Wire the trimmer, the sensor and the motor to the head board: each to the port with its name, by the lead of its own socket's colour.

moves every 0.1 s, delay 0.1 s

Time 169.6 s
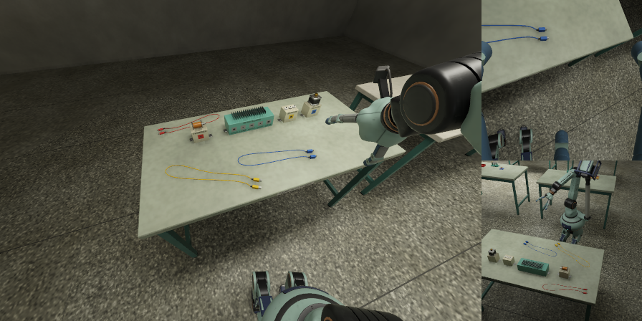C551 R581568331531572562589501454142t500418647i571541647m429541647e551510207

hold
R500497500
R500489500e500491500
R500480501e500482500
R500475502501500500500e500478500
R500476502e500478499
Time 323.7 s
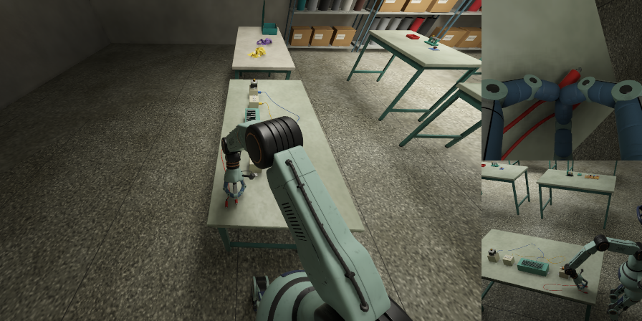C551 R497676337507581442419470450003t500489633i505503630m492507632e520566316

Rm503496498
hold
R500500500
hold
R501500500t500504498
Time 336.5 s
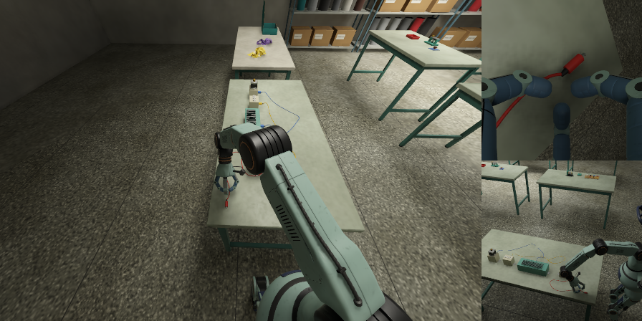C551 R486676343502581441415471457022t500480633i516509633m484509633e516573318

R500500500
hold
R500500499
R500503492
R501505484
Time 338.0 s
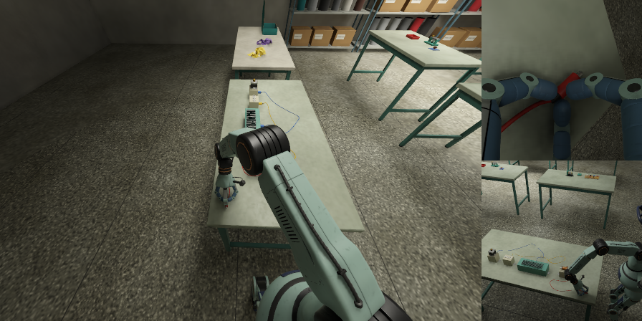C551 R485683334502581441415471457011t500487632i512507633m488507633e515572317

R500503499t500504500i499500499m502499500
Rt500501498i496498497m503498497
R500503499t500502497i493496495m505497495
Rt500503498i493496497m505496496
hold
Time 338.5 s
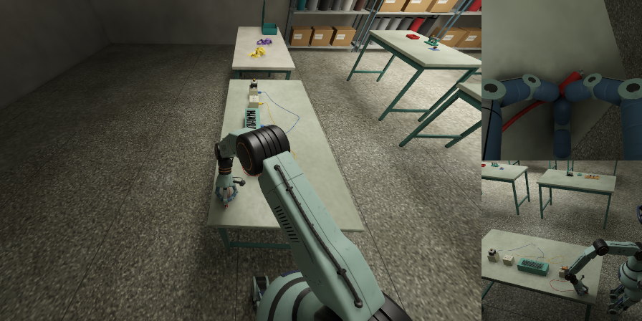C551 R485684334502581441415471457007t500488632i510505631m490506632e515572317

hold
R502500499
R503496499
R504490500
R505486500t500504498i499499500m505496497
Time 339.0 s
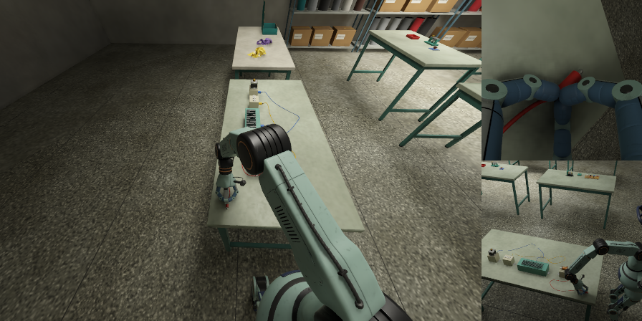C551 R486682334502581441415471457003t500489632i505503629m491506632e515571316

R506484500
R506485500i499499500
R505488500m506496496
R503492500
R501496500
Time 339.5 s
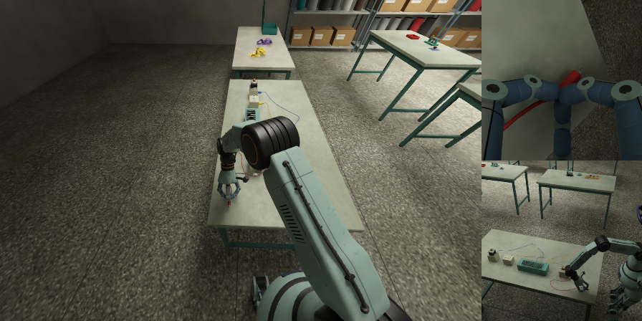C551 R489675334502581441415471457002t500489633i505503630m491506633e517564315

R500499500
hold
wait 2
B500497500
B500492500
B499488500
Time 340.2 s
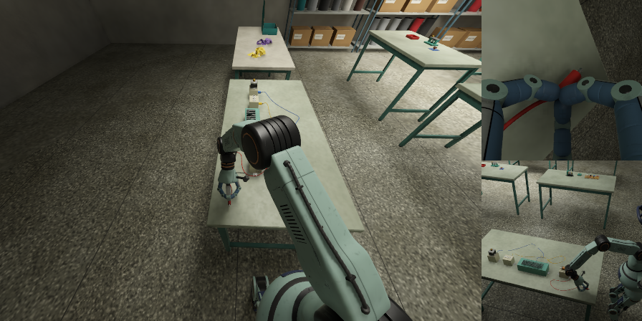C551 R490674334502581441415471457002t500489633i505503630m491506633e518564315

B499484500
B499481500
B499477500
B499474500
B499471500
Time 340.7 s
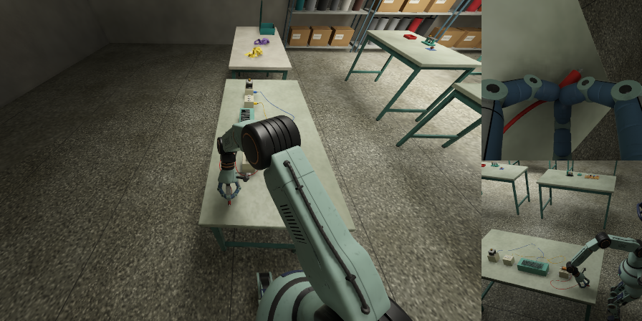C551 R490674334502581441415471457002t500489633i505503630m491506633e517564315

B499469500
B499467500
B499466500
B498464500
B498463500
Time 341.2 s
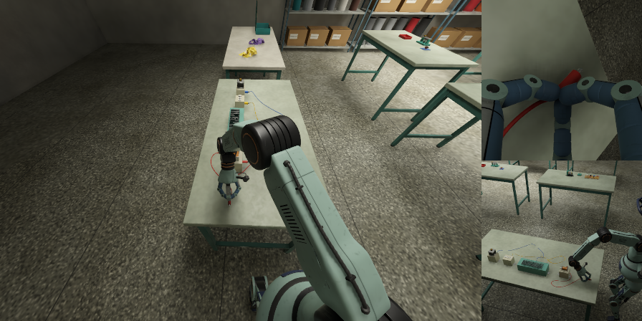C551 R489674334502581441415471457002t500489633i505503630m491506633e516564315

B498462500
B499462499
B499463499
B498463500
B498464500
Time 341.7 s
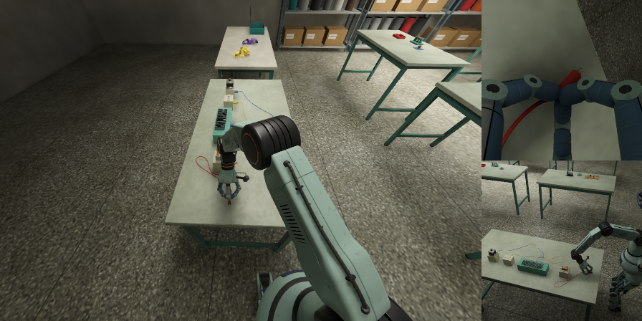C551 R489674334502581441415471457002t500489633i505503630m491506633e516564315

B499466500
B499469500
B499470500
B499473500
B499476500
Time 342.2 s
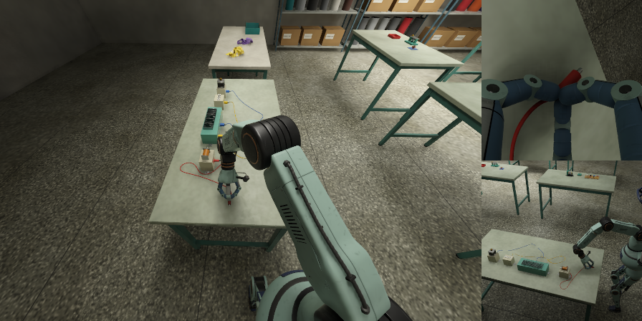C551 R489674334502581441415471457002t500489633i505503630m491506633e516564315

B499479500
B499483500
B499487500
B500491500
B500495500
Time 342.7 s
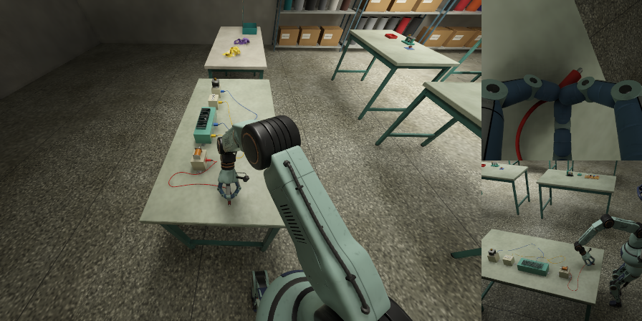C551 R489674334502581441415471457002t500489633i505503630m491506633e517564315

B500498500
B500498503
B501495507
B501492511
B501489516
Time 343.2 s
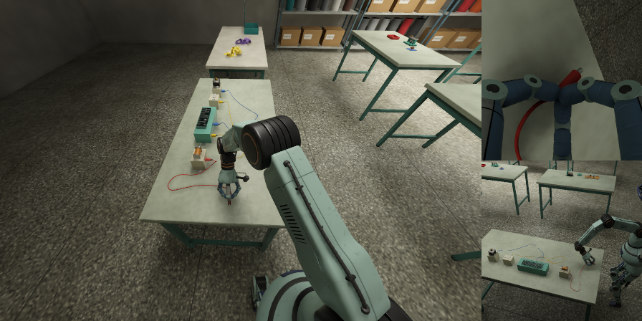C551 R490674334502581441415471457002t500489633i505503630m491506633e518564315

B502487520
B503484524
B503482528
B503480532
B504477535
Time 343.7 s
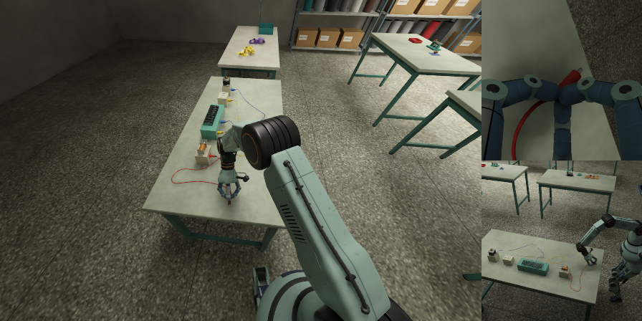C551 R489674334502581441415471457002t500489633i505503630m491506633e518564315

B504475538
B505473542
B505471545
B505469548
B506468550
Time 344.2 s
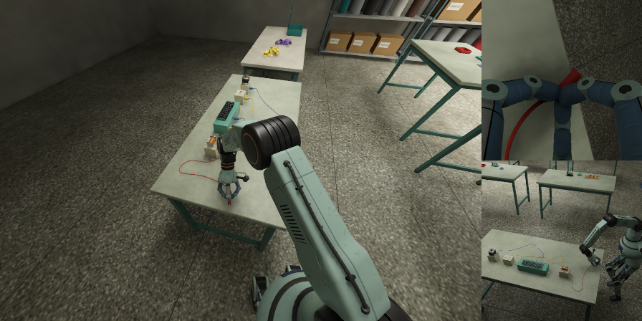C551 R489674334502581441415471457002t500489633i505503630m491506633e518564315

B507466553
B507464555
B506463556
B507462558
B507462559
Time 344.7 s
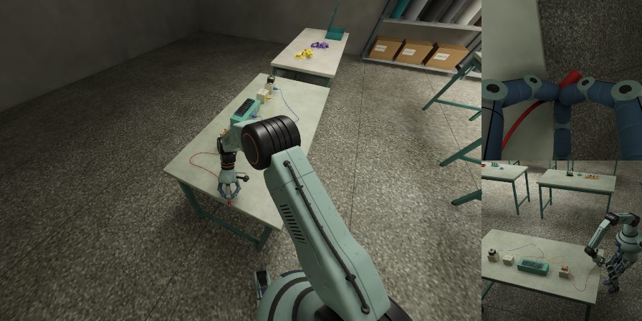C551 R489674334502581441415471457002t500489633i505503630m491506633e517564315

B507462559
B508461561
B508461561
B507461561
B507462559
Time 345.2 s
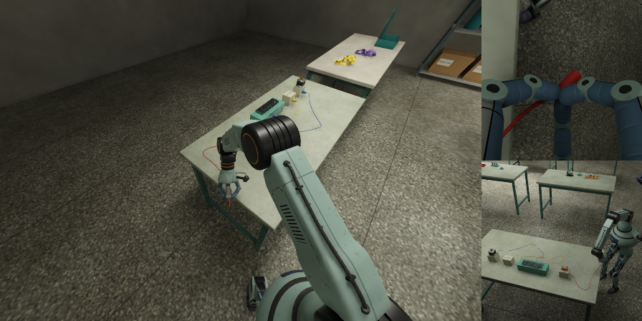C551 R489674334502581441415471457002t500489633i505503630m491506633e517564315

B507462558
B507462558
B507464556
B507464555
B506466552
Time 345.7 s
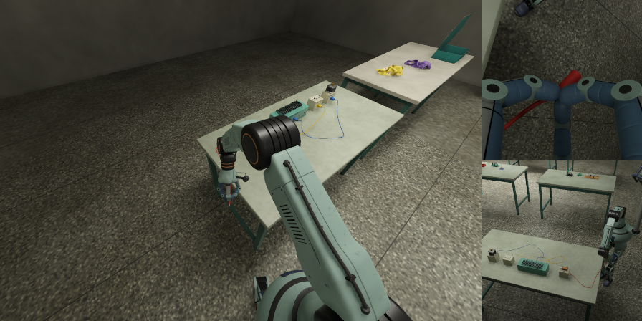C551 R489674334502581441415471457002t500489633i505503630m491506633e517564315

B506467551
B506469549
B505471546
B505473542
B504475539
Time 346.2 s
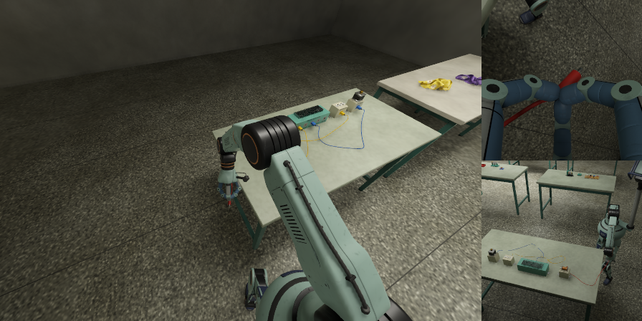C551 R489674334502581441415471457002t500489633i505503630m491506633e517564315

B504477535
B503479532
B503482528
B502484524
B502487520
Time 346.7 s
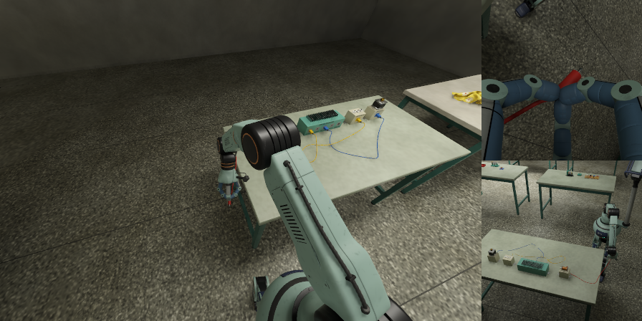C551 R489674334502581441415471457002t500489633i505503630m491506633e517564315

B502490516
B501493512
B500495507
B500497503
B501498501
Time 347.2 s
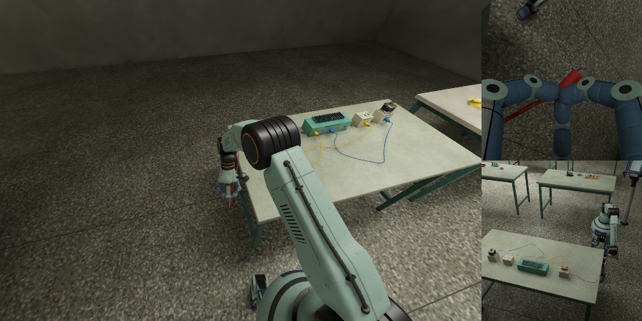C551 R489674334502581441415471457002t500489633i505503630m491506633e518564315

B503495502
B505490504
B506485506
B508481507
B510478509
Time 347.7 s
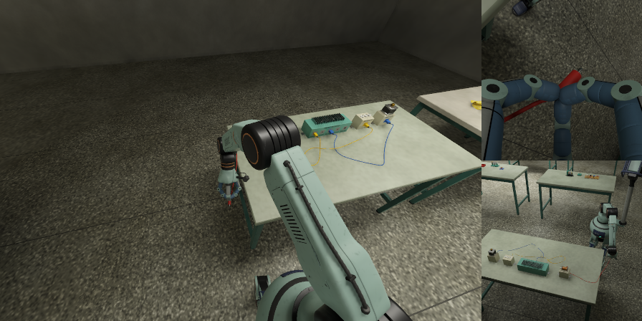C551 R489674334502581441415471457002t500489633i505503630m491506633e517564314

B511475511
B513472512
B514469512
B515467513
B515465514
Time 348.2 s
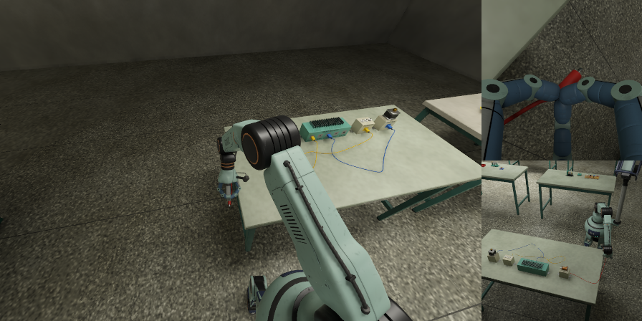C551 R489674334502581441415471457002t500489633i505503630m491506633e516564314

B516464515
B517463515
B517463515
B517463515
B516464515
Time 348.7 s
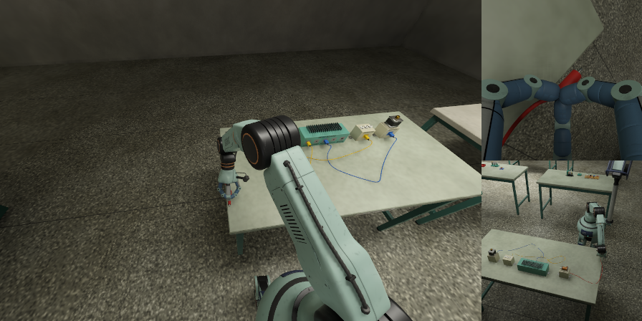C551 R489674334502581441415471457002t500489633i505503630m491506633e516564314

B516465514
B515466513
B514468513
B513471512
B512474511
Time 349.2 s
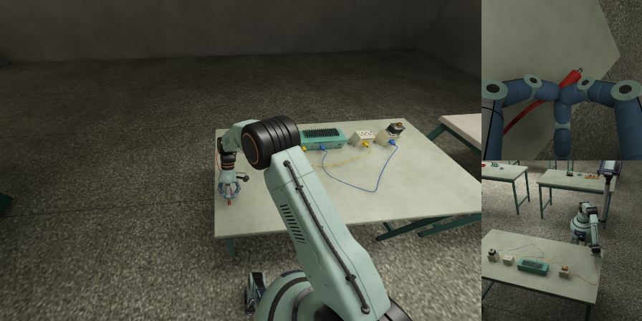C551 R489674334502581441415471457002t500489633i505503630m491506633e516564314

B511477509
B509480508
B507484506
B505489505
B503493503
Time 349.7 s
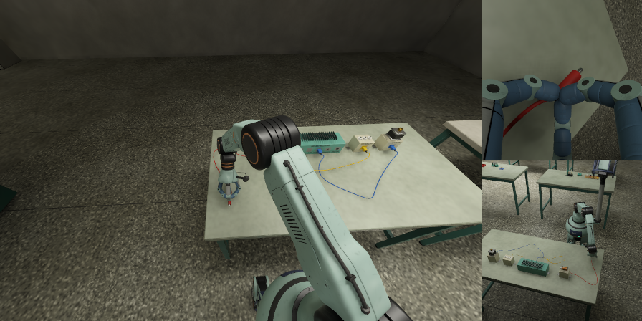C551 R489674334502581441415471457002t500489633i505503630m491506633e517564314

R499500500
hold
hold
hold
hold
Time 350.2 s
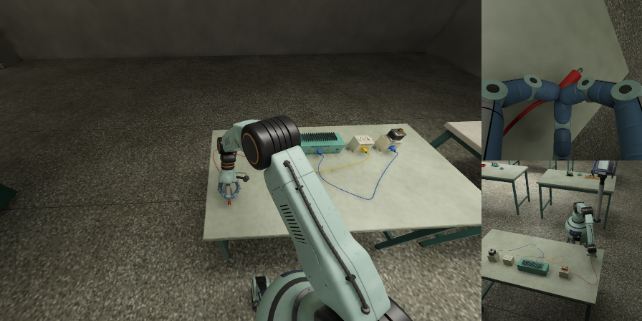C551 R489674334502581441415471457002t500489633i505503630m491506633e518564315

R508496502500505500500
R517492505500510500500t500505497i497499499m507495495
R525492507499515500500
R530494509499518499500
R532495510499519499500i497498498
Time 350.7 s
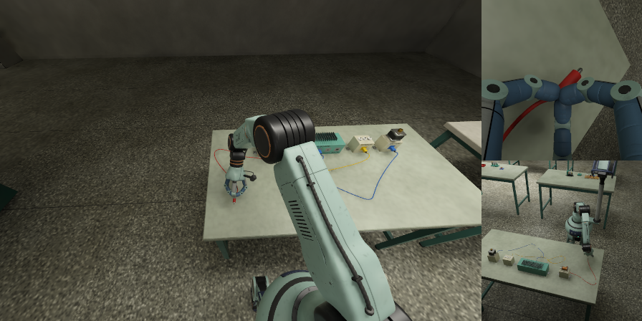C551 R497671336492580441409471472002t500489633i505503630m491506633e524560316

R532496509499519500500t500505496
R531497509499519500500
R531497509499518499500
R531498509499518499500
R530498509500519500500
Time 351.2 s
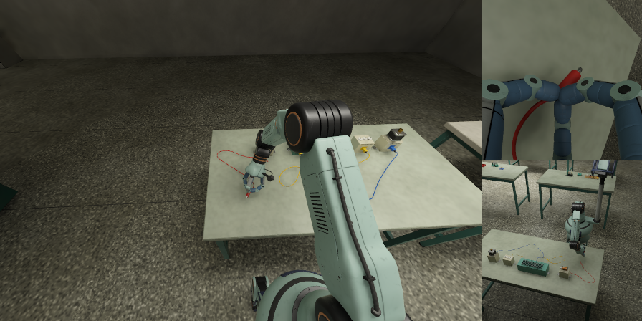C551 R514669342472580446405471507002t500490633i505503630m491506633e540555318

R531498509500519500500
R531498509499518499500
R531498510499519499500
R531499510499519500500
R531499509499519500500
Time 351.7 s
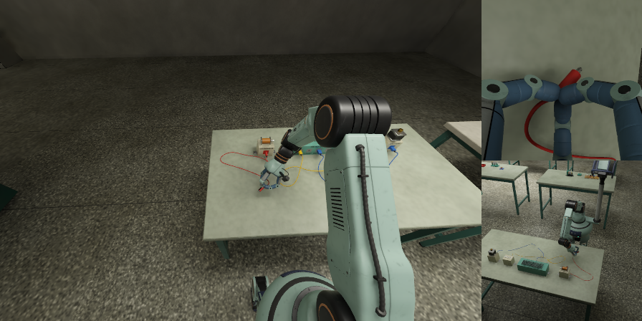C551 R531668347455579459413472541002t500490633i505503630m491506633e556552317

R532499509499519500500
R531499509500519500500
R530499510500519500500
R530499510499519500500
R531499510499519500500
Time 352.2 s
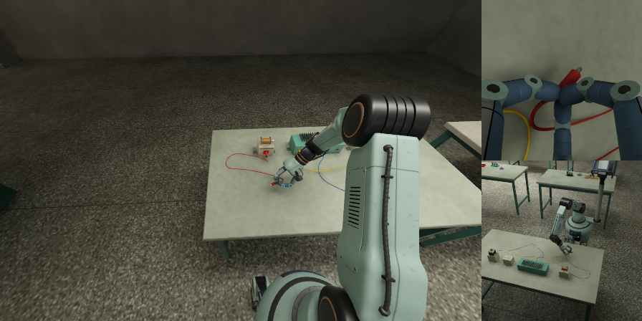C551 R548668353442579477434472570002t500490633i505503630m491506633e569550315

R531500510500519500500
R530500510500519500500
R530499509500519501500
R531499510500519501500
R531500510499519500500
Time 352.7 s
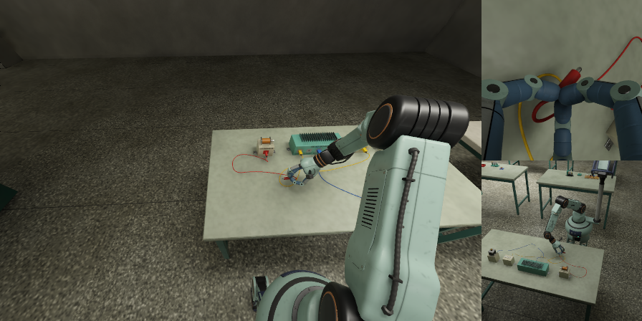C551 R565667359437578499464472589002t500490633i505503630m491506633e581550311

R530501510499519500500
R529500510500519500500
R530500511500519501500
R530500511500519501500
R529501511500519500500
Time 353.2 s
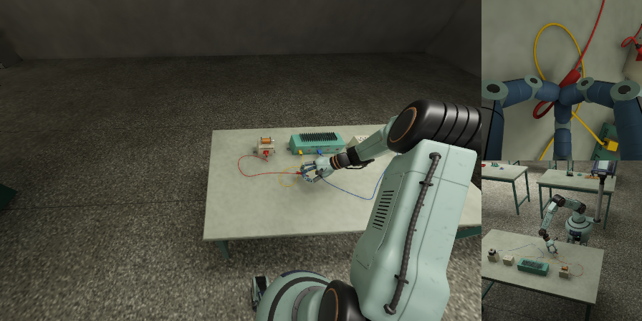C551 R582667365439577521499473596002t500490633i505503630m491506633e590550308

R530501511500519500500
R529501511500519500500
R530501511500519500500
R530501512500519501500
R529501513500519501500
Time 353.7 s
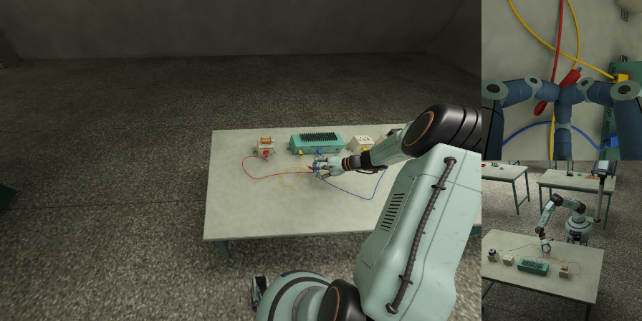C551 R598668372450576541533474591002t500490633i505503630m491506633e596551305

R529501513501520500500
R529501513501520500500
R529502514500519500500t500506496i496498497m508494493
R529502515500519500500i497498498m507494494
R529503516501519501500i496498498m508494494
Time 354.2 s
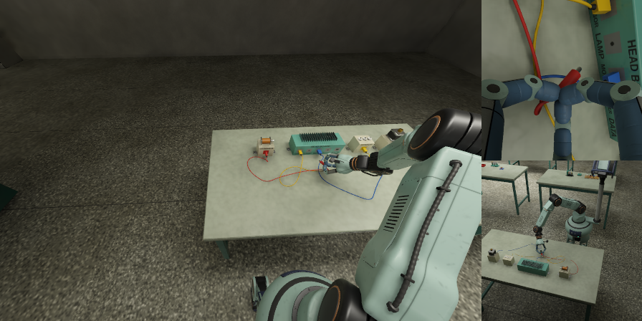C551 R615669380467576556564474572002t500490633i505503630m491506633e600552304

R529503517501519501500i496498497m509494493
R528504518500519500500t500507495i495497496m510493492
R525505520500517500500i494497496
R520506521501514500500
R512505517501509499500
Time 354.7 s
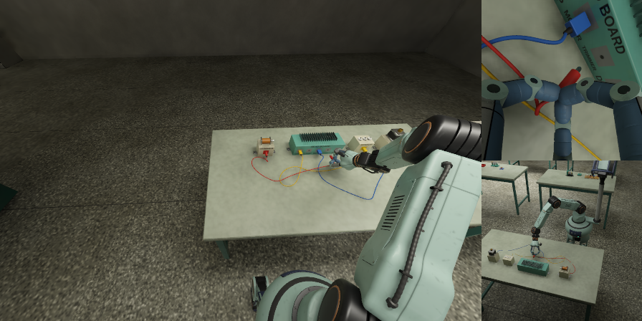C551 R631671390486575565585475547001t500490633i504502630m492506633e602557306

R506504513500505499500
R502502507t500506496i496498497m509493493
Ri497498498m507494494
R500500500
hold
R499500501501500500500
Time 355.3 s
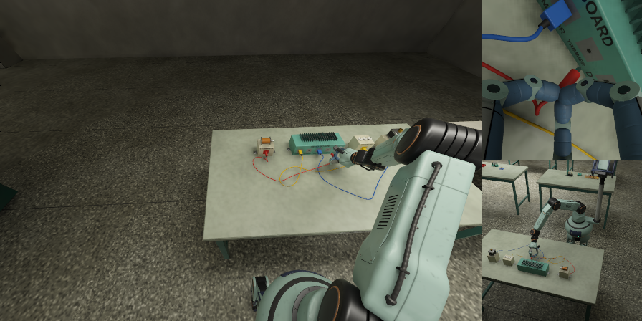C551 R633672395491575566588474541001t500490633i504502630m492506633e602561308

R498503506502502500500
R497506511504503500500
R497506512504503501500
R498504510503502501500
R499502508502501500500
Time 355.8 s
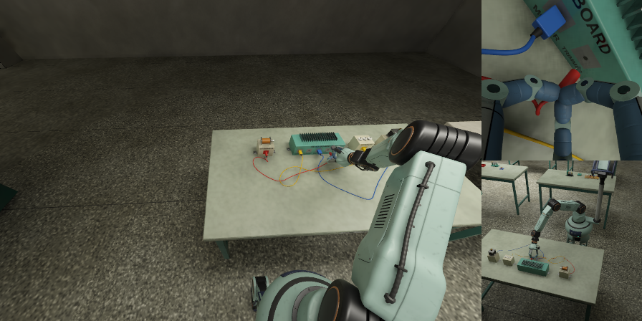C551 R632674399493572569589473537001t500490633i504502630m492506633e601564310

R499500508
R499500507
R500500507
R500499506
R500499506i496498497m508494493
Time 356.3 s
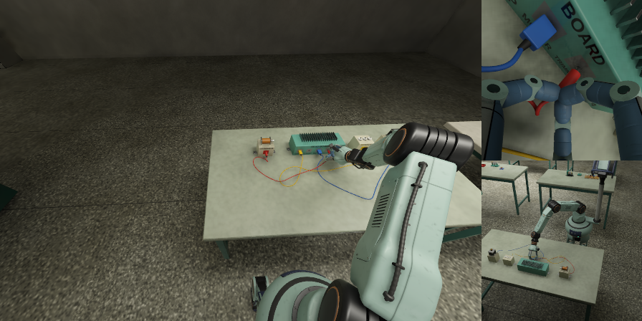C551 R632675403494571570589473535001t500490633i504502630m491506633e601566311

Rt500507496i495497497m509493493
Rt500507495i495497496m510493492
hold
hold
R499501505
R499501507
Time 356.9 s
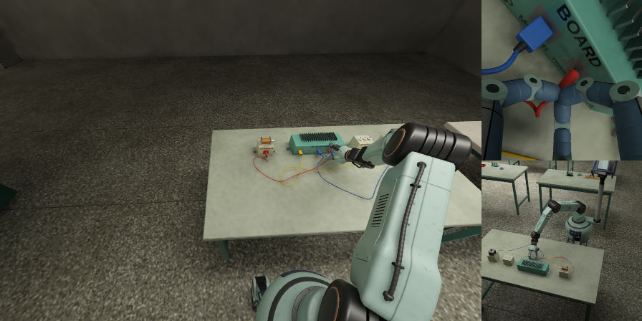C551 R632674404494571570589473535001t500489632i504502630m491506633e601566312

R499500509501501500500
R499500510
R498500511
R499501509500501500500
R499500509
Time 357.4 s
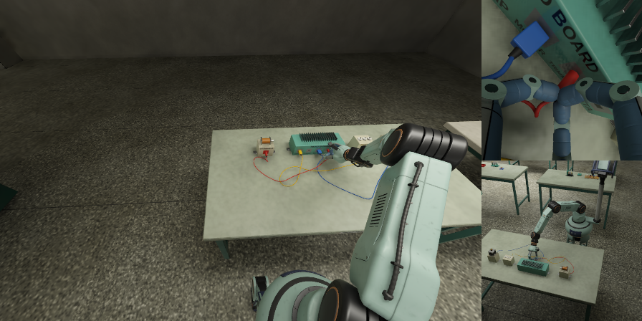C551 R632674405494570571590473534002t500489632i504502629m491505633e600567313

hold
hold
R499500510
R499500512
hold
R499500511
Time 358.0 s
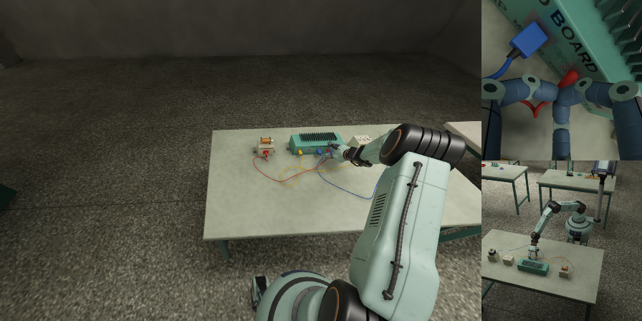C551 R632674406495570571590473534002t500488631i503501629m490505632e600567313

R499500506
R499501502
R499501499
R500501497
R500501497
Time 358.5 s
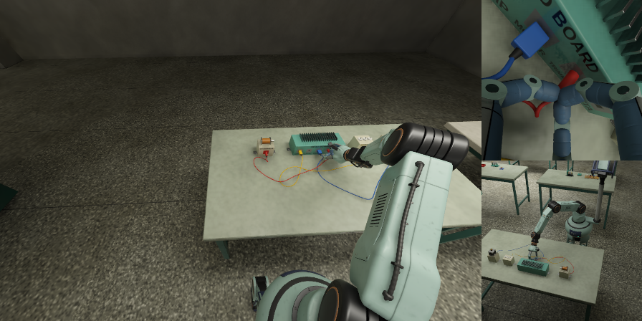C551 R632674405495570571590472534001t500490632i504502629m491506633e600567312

Rt500507497i496498498m509494494
Rt500507496i495497497m510493493
Rm510493492
Rt500507495
R500500501t500503497i499499498m506495494
R500500502t500495499i507504501m497500497
R500500502t500490500i513507503m491504499
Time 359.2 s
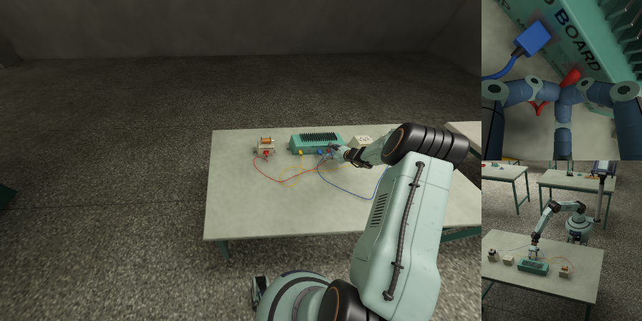C551 R632675404495570571590472534001t500490633i504503630m492506634e600566312

Rt500489501i512507503m490504500
Rt500492501i510506503
R500498500t500498500i504502501
R500497499m499501500
R500495497t500497500i504502500m497502500
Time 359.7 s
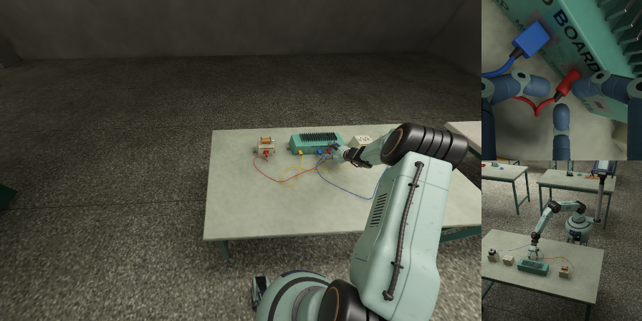C551 R632674405495570571590472534025t500479633i517510633m482510633e600567312

R501491494
R501487491
R501482488i501501500
R501479486
R501477487
